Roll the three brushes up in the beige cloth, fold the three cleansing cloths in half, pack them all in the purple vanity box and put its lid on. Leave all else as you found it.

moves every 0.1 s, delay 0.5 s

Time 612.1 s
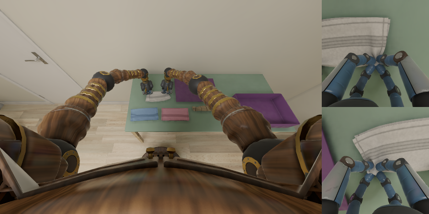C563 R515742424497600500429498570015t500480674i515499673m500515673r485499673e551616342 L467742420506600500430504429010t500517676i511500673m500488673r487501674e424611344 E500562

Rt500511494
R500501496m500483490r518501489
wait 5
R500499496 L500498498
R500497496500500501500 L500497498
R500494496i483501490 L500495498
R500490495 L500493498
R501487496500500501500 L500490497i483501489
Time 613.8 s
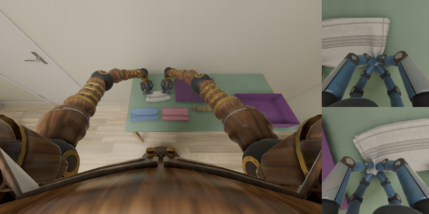C563 R514740423496600500429497570015t500480675i515499673m500515673r485499674e556614342 L467740420506600500430504429009t500517676i511499673m500488673r487501674e422609343 E500562

R501485495500500501500e507491504 L500486496500500499500e496492503
R501486493t500512494r519501489e506491503 L500486495e496494502
R501485494500500502500e507492502 L500485495500500499500e494494502
R501486493 L500485494
R501485494t500512493i482501489m500481489 L500485494499500499500
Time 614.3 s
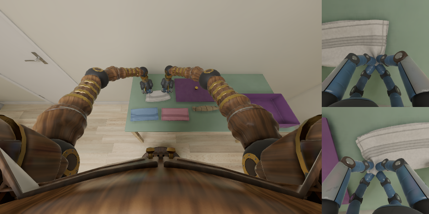C563 R514734422494600500429496570015t500480675i515499673m500515673r485499674e565608345 L467735419506600500430504429009t500517676i510499673m500488673r487501674e417605344 E500562

R500485493499500501500r520500488 L500485494499501498500
R500485492 L500485494
R501485492500500501500 L500485494500500499500
R501484491500500502500i481501489m500481488 L500484493
R501483491t500513493 L500483492500500499500e493491500
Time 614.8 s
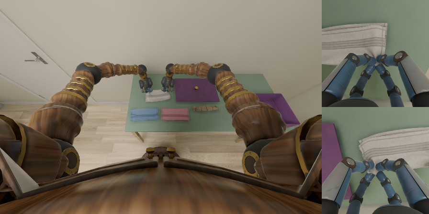C563 R515727419492600501429494570014t500481675i515499674m500515674r485500674e574601347 L467727417508600501430506429009t500517676i510499673m500488673r487501674e410598345 E500562

R501483491499500502500 L500482491500500498500e491490500
R501484490 L499483491e491492499
R500484490i481501488m500480488r521501487 L500484492499500498500e493494499
R500484491500500501500t500513492 L500485492
R500487492500500502500e506493500 L500487493500500499500
